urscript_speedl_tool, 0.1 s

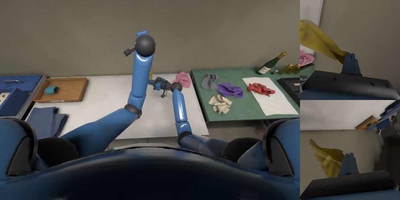R -15 587 499, -83 28 48, -54 -23 -81, 2. L -35 321 558, -8 44 89, -22 -88 42, 2. Base. Head 0 60. Camera 861, 0 87 50, 100 0 0

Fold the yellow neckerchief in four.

speedl(in_tool([-0.020, -0.066, 0.021, -0.03, -0.01, -0.11]), a=5) # right
rq_move(246) # right
speedl(in_tool([-0.057, -0.006, -0.002, -0.12, 0.46, -0.23]), a=5) # left
rq_move(254) # left
set_base([0.000, 0.000, 0.00])
set_head([0.00, 0.00])
